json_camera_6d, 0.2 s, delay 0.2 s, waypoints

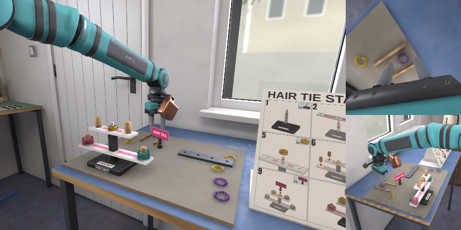R -71 59 816, -3 97 23, 72 -13 68, 52. Camera 1059, 3 -97 -23
{"arm": {"position": [-0.071, 0.059, 0.816], "rotation": [-0.691, -0.186, 0.698, 0.722, -0.134, 0.679], "gripper": 0.052}}

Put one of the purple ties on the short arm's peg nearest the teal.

{"arm": {"position": [-0.072, 0.082, 0.821], "rotation": [-0.691, -0.186, 0.698, 0.722, -0.134, 0.679], "gripper": 0.052}}
